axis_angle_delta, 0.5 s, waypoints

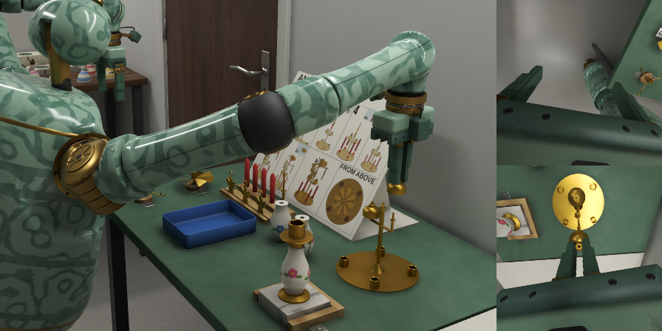R 589 -471 207, 0 0 -100, 99 11 0, 11. L 390 366 202, 0 0 -100, 0 -100 0, 110. Base. Camera -239 -1266 636, 51 79 -35, 84 -54 1

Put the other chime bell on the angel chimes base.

right position: 0.0 0.4 -1.0; rotation: 0.04 0.90 -0.44 0.1; gripper: 0.0
left position: 0.0 0.0 0.0
base: 0.0 0.0 0.0
